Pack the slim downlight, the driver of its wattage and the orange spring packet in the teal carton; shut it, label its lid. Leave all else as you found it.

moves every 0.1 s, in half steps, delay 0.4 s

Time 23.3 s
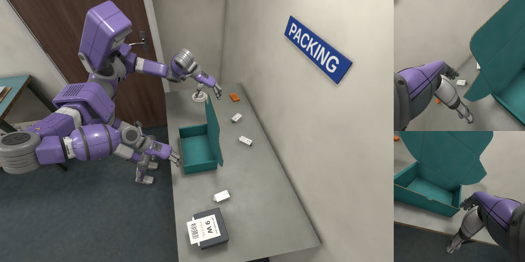C552 R458672352500600500600500490096t515488623i521606624m504606625r487607622e373597318 L508649429500600500400500510096t515512623i521394624m504394625r487393622e461650484

L497510519t500497501i500503501m500504500r500504500e498504527
L492522542500502500500t500491501i500509501m500509500r500510500e497506559
L490536568500504500500t500488501i500511501m500512500r500512500e491510595
L487546585500506500500t500488500i500512500m500512500r500512500e480506620
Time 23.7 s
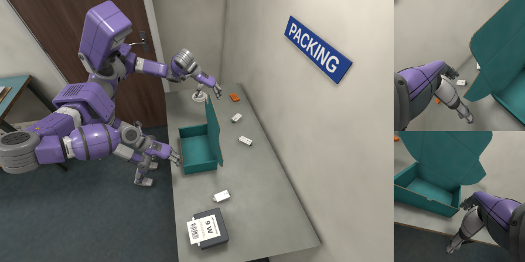C552 R458672353500600500600500490096t515488623i521606624m504606625r487607622e373597318 L507648429500600500400500510096t515512623i521394624m504394625r487393622e461650484

L484550594t500497500i500501500m500501500r500505500e468502631
L485552596500504502500t500485501i500508501m500505500r500505500e458510618
L484552594500506502500t500497500i500503500r500502500e449522601
L485552596500506502500t500488500i500506500e440526594
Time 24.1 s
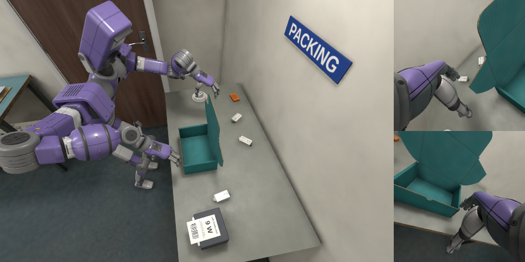C552 R458672353500600500600500491096t515488623i521606624m504606625r487607622e373597318 L506655441501600500401501512079t515500624i521406626m504406625r488406622e459651501

L485552596498506500500t500504499i500497499
L485552596500506500500i500499500
L484552594
L486550593500504502500e422508573
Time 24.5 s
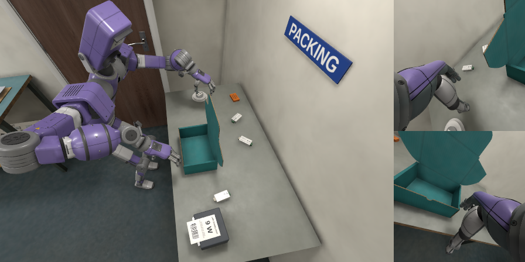C552 R458672353500600500600500490096t515488623i521606624m504606625r487607622e373597318 L503664458500600500401500515066t515492625i521412626m504410625r488410622e452653519

L484550594500506502500
L485548587
L490536568500502500500
L493526546500502500500
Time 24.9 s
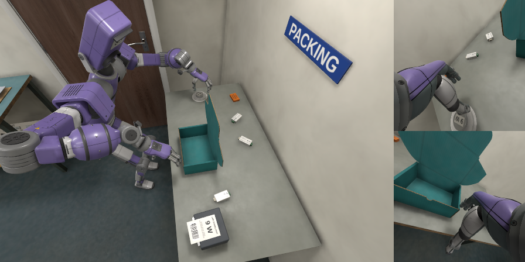C552 R458672353500600500600500490096t515488623i521606624m504606625r487607622e373597318 L499676480500600500402500519070t515495624i521411626m504411625r488410622e433657541

L497512523
L499504508
L500500500
hold
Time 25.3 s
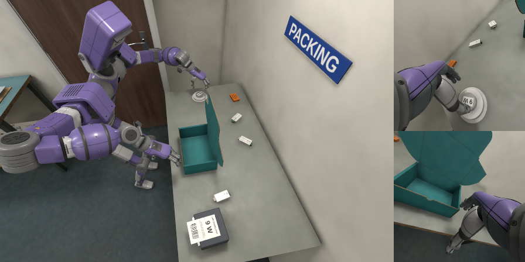C552 R458672353500600500600500490096t515488623i521606624m504606625r487607622e373597318 L497684495500600500402500522070t515495624i521411626m504411625r488410622e421655551

L500502498t500497500i500501499m500503500r500503500
L500520500i500499500m500501500
L500540500t500489500i500503500m500503500r500503500
L500556500t500497500i500502500m500501500
L500560498t500492500i500506500m500503500
L498556500t500505500i500501500m500501500
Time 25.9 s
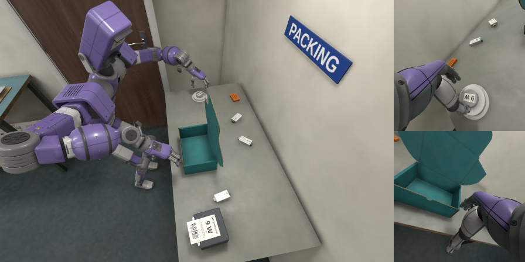C552 R458672353500600500600500490096t515488623i521606624m504606625r487607622e373597318 L497685495500600500403500522068t515494624i521412625m504412625r488411622e420654551

L500542500
L500522500m500499500
hold
hold
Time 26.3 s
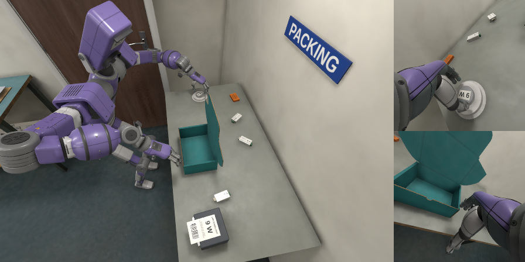C552 R458672353500600500600500490096t515488623i521606624m504606625r487607622e373597318 L497696495500600500403500522057t515487624i521415625m504414625r488413622e417658551

Lt500497500i500502500m500503500r500503500
Lt500491500i500508500m500508500r500508500
Lt500487500i500512500m500512500r500512500
Lt500488500m500512500r500512500
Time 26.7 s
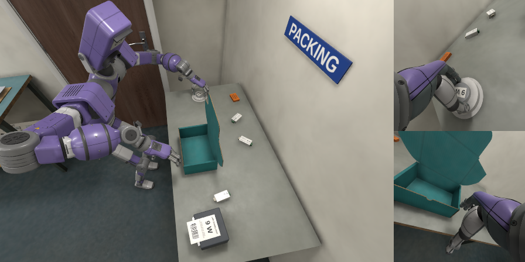C552 R458672353500600500600500490096t515488623i521606624m504606625r487607622e373597318 L497699495500600500402500522063t515492624i521415625m504415625r488413622e417659551

Lt500501500i500512500m500510500r500511500
Lt501496500i500500499m500501500r500503500
Lt501486498i500503499m500502499
Lt502476496i500505498m500502498
Lt502476496i500508499m500505499
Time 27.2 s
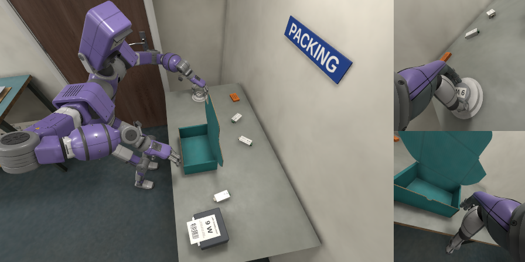C552 R458672353500600500600500490096t515488623i521606624m504606625r487607622e373597318 L497699495500600500403500522049t515487625i521422626m504423625r488424622e417659551

Lt502476496i500511498m500509498r500501500
Lr500502500
hold
Li499511499
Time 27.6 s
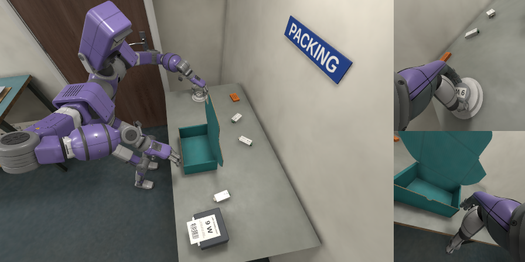C552 R458672353500600500600500490096t515488623i521606624m504606625r487607622e373597318 L497699495500600500403500522048t515486624i521423625m504423625r488428622e417659551

L500502502
L500480502
L499456496
L494438464
L487438429500498500500
L483450405t500478496m501510498
L484460397500498500500
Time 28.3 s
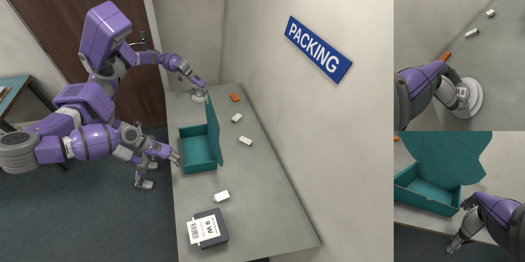C552 R458672353500600500600500490096t515488623i521606624m504606625r487607622e373597318 L497697496500600500403500522047t516485624i521423626m503423625r488429622e418658551

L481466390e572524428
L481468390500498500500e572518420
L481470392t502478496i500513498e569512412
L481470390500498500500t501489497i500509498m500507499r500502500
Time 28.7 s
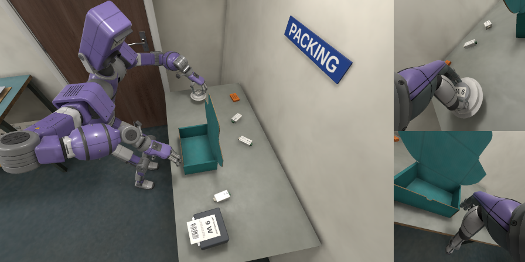C552 R458672353500600500600500490096t515488623i521606624m504606625r487607622e373597318 L494686481500600500402500521047t515485624i521423626m503423625r488429622e429662542

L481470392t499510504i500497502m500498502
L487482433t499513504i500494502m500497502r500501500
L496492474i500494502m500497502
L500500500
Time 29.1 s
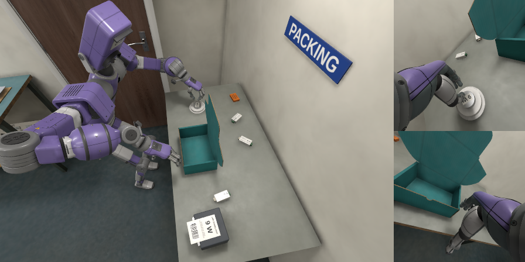C552 R458672353500600500600500490096t515488623i521606624m504606625r487607622e373597318 L490679458500600500402500520014t516463620i521436624m504433623r488429622e443665524

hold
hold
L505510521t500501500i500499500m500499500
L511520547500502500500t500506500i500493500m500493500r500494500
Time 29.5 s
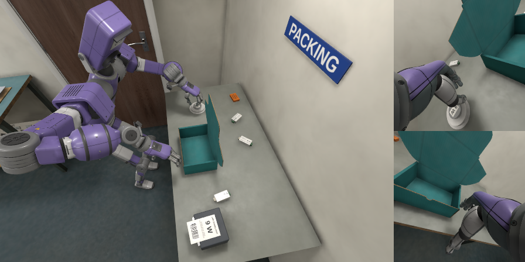C552 R458672353500600500600500490096t515488623i521606624m504606625r487607622e373597318 L488676447500600500402500519027t515474624i521432625m504431625r488431622e448665515

L518532576500504500500t500512500i500488500m500488500r500489500
L522536586500504500500t500516500i500484500m500484500r500487500
L518532574t500516500i500485500m500485500r500486500
L512522553500502500500r500489500
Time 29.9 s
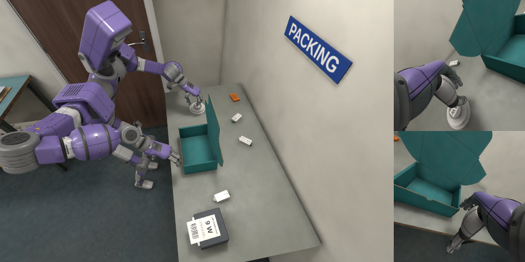C552 R458672352500600500600500490096t515488623i521606624m504606625r487607622e373597318 L489677449500600500402500519029t515475624i521432626m504431625r488431622e445666520

L506510527
hold
L500500500
hold
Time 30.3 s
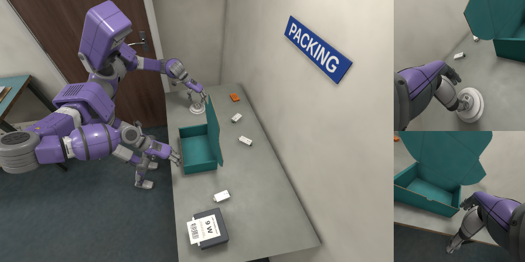C552 R458672353500600500600500490096t515488623i521606624m504606625r487607622e373597318 L492684465500600500402500522064t515492624i521414626m504414626r488415622e436666533

L500504500t500497500i500502500m500503500r500502500
L500520500t500495500i500501500m500501500r500503500
L500540500t500489500i500504500m500502500
L500556500t500498500i500499500
L500562500t500502500i500501500
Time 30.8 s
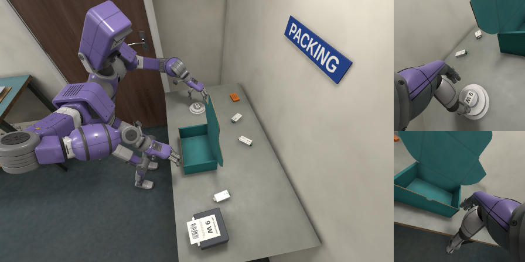C552 R458672353500600500600500490096t515488623i521606624m504606625r487607622e373597318 L493685467500600500403500522070t515496624i521411626m504411625r488410622e435665534

L500552500
L500538500
L500520500
L500508500
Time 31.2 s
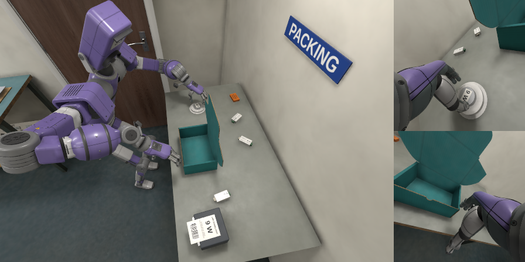C552 R458672353500600500600500490096t515488623i521606624m504606625r487607622e373597318 L493693467500600500402500522061t515489624i521413626m504413626r488413622e431669534

hold
Lt500497500i500502500m500503500r500502500
Lt500491500i500507500m500508500r500508500
Lt500487500i500511500m500512500r500512500
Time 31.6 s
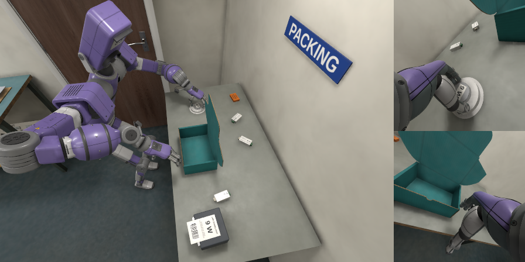C552 R458672353500600500600500490096t515488623i521606624m504606625r487607622e373597318 L493699467501600500403501522064t515492624i521414626m504414625r488413622e429671534

Lt500488500i500511500m500512500r500512500
Lt500501500i500511500m500511500r500511500
Lt500498500i500501500m500501500r500503500
Lt501488499i500503499m500502499
Lt501477497i500505499m500502499
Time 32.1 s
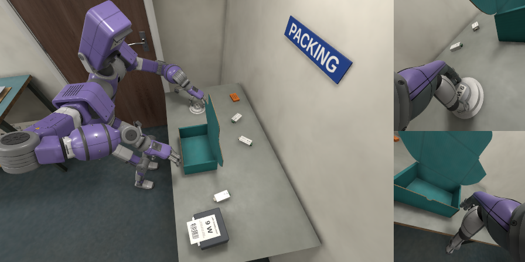C552 R458672353500600500600500490096t515488623i521606624m504606625r487607622e373597318 L493699467501600500402500522051t515487624i521420626m504422625r488422622e429671534

Lt502475496i500508499m500505499
Lt502476495i500511498m500509498r500501500
Lt502477496i500512498r500502500
hold
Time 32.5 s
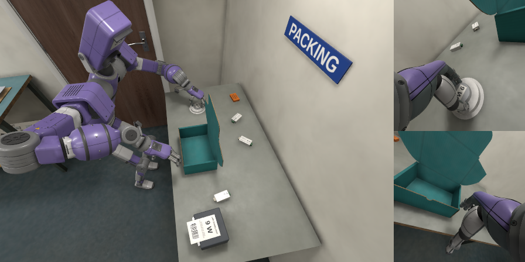C552 R458672353500600500600500490096t515488623i521606624m504606625r487607622e373597318 L493699467501600500402501522049t515487624i521423625m504424625r488428622e429671534

hold
L500482500e509488503
L499456494e520480499
L495434470
L487428441500498500500
L481434420
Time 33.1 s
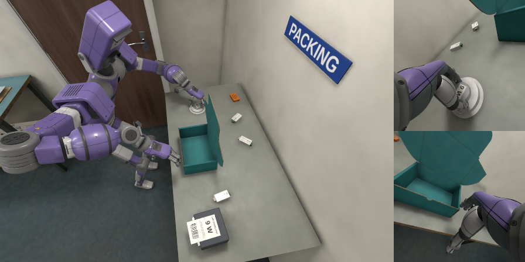C552 R458672353500600500600500490096t515488623i521606624m504606625r487607622e373597318 L493699467500600500403500522047t515485624i521423625m504424625r488429622e429671534

L479442408500498500500
L479448402500498500500
L478450400500496500500e561482401
L484456397e561458411
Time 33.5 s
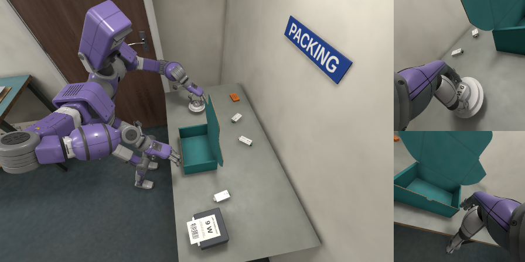C552 R458672353500600500600500490096t515488623i521606624m504606625r487607622e373597318 L491687459500600500402500521046t515485624i521423625m503424625r488429622e439668526

L491464394500498500500e560436420
L499474391500498500500e555424423
L507486392e544426422
L515494392498498500500e532434420
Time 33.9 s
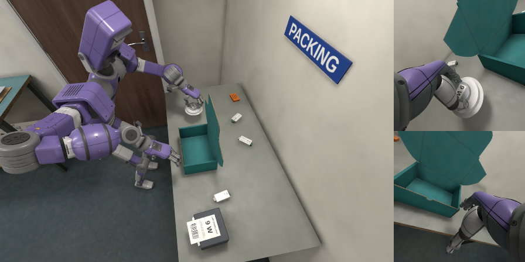C552 R458672353500600500600500490096t515488623i521606624m504606625r487607622e373597318 L487677442500600500402500520046t515485624i521423625m503424625r488429622e449667511

L519500390498498500500e525430413
L521502391498496500500t500477496i499512498m501510498e513442413
L521502400e502462411
L516502421e495482428
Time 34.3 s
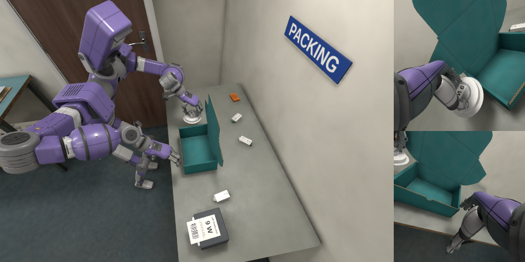C552 R458672353500600500600500490096t515488623i521606624m504606625r487607622e373597318 L487672418500600501402500518046t515485624i521423625m503424625r488429622e461649490

L510502446e494484450
L506498473e498484474
L503500491
hold
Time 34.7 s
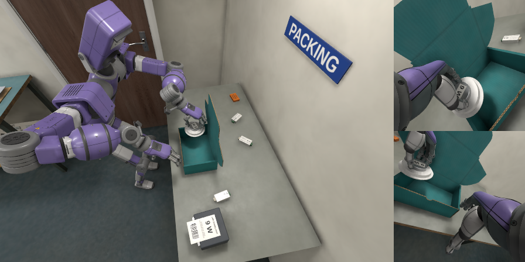C552 R458672353500600500600500490096t515488623i521606624m504606625r487607622e373597318 L491672398500600501401500516046t515485624i521423625m504423626r488429622e463641476

hold
L500520500
L500544500500498500500
L500572500
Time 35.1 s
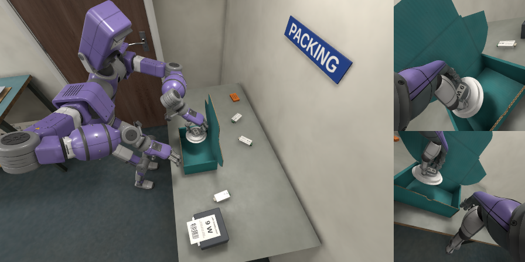C552 R458672353500600500600500490096t515488623i521606624m504606625r487607622e373597318 L492672391500600500401500516046t515485624i521423625m504423626r488429622e462639469

L500588500
L498590502e489546508
L498576502e491534506
L500556500e492522503
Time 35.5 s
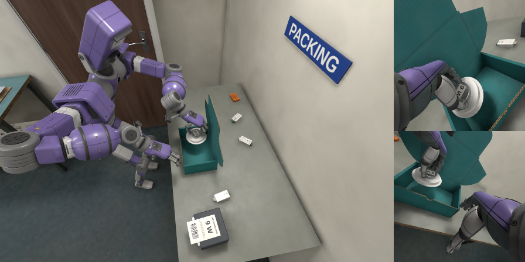C552 R458672353500600500600500490096t515488623i521606624m504606625r487607622e373597318 L492678391500600500401500515046t515485624i521423625m504423626r488429622e461643470

L500538500t501483497i499509499m501508498
L500518500t500494500i500503500m500503500
Lt500501500i500499500m500499500r500499500
Lt500501500i500499500r500498500
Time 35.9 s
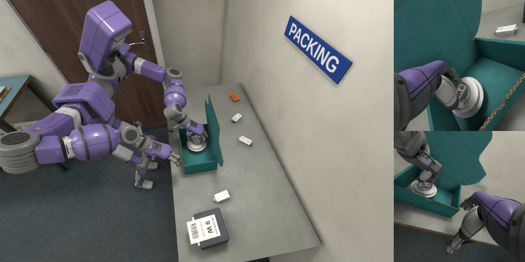C552 R458672353500600500600500490096t515488623i521606624m504606625r487607622e373597318 L492695391500600500401500515046t515485624i521423625m504423626r488429622e459651471

Lt500501500i500498500m500498500r500497500
Lt500502500i500498500m500497500r500497500
Lt500505500i500494500m500493500r500493500
Lt500504500i500495500m500493500r500489500
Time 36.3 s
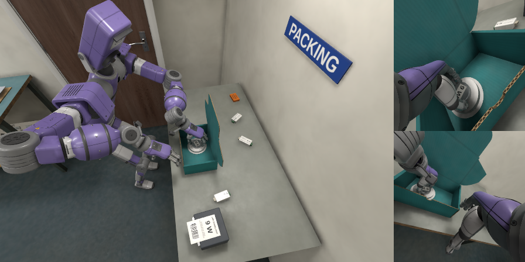C552 R458672353500600500600500490096t515488623i521606624m504606625r487607622e373597318 L492699391500600500401500515051t515487625i521421626m504422626r488428622e459652471

Lt500502500m500494500
Lt500499500i499500500
Li500501500r500499500
hold
hold
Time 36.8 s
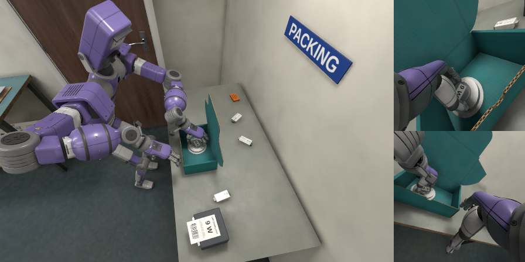C552 R458672353500600500600500490096t515488623i521606624m504606625r487607622e373597318 L492699391500600500401500515060t515491625i521416626m504416625r488417622e459652471

L500478500
L500450500m501500500
L498418502500498500500m500502500
L494406513t500503500i500497500m500499500r500497500e515454506
L482416539500496500500e517462532
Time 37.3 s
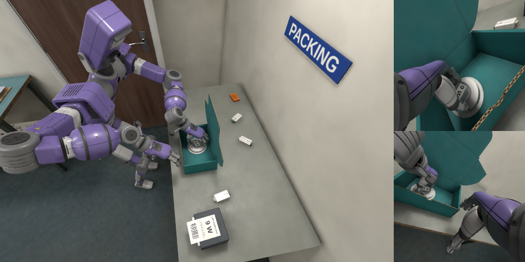C552 R458672353500600500600500490096t515488623i521606624m504606625r487607622e373597318 L492697391500600500401500515059t515490625i521417626m504414625r488416622e459651471

L468442570500492500500e515476558
L458468592500490500500e514470579
L455488600500490500500e511462593
L456500604502490502500e503474597
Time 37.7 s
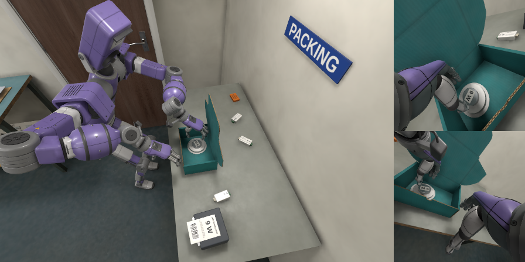C552 R458672352500600500600500490096t515488623i521606624m504606625r487607622e373597318 L490680395500600500401500513062t515492625i521415626m504414625r488414622e462644473

L462504605502490502500e495490594
L486506605500490502500e487500595
L514510605500490502500e479504600
L547510592500490502500e477500585
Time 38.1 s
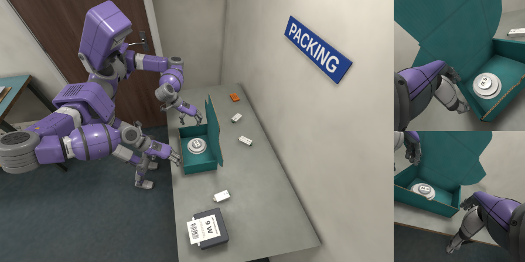C552 R458672353500600500600500491096t515488623i521606624m504606625r487607622e373597318 L482676414501600499400501507064t515493625i521414626m504413625r488413622e464638491

L571512580502490502500
L586512571502490502500
L590512569500490500500
L591512567500490500500
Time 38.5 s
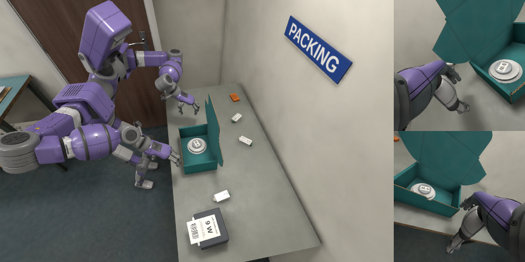C552 R458672353500600500600500491096t515488623i521606624m504606625r487607622e373597318 L484677434501600499400501500064t515493625i521414626m504413625r488413622e460638510

L589512567500490498500
L591512567500490498500
L589512567500490498500
L589512565500490500500
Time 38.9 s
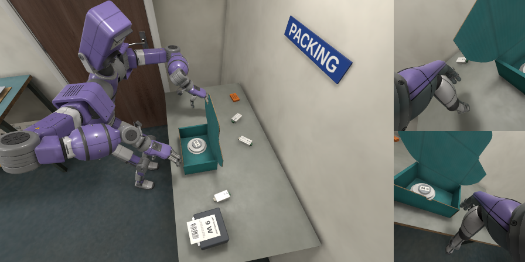C552 R458672353500600500600500490096t515488623i521606624m504606625r487607622e373597318 L502680449499600500400499493064t515493625i521414626m504413625r488413622e456638520

L589512565500490500500
L589512565500492498500
L589512563500492498500
L591512565500490498500
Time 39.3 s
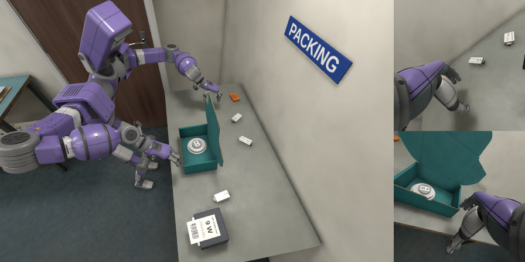C552 R458672353500600500600500490096t515488623i521606624m504606625r487607622e373597318 L520682462499600500401499486064t515493625i521414626m504413625r488413622e455639523

L589512563502490498500e517492465
L587512561502492498500e521490454
L582510558500492498500e525492441
L564508545500494498500e522494444
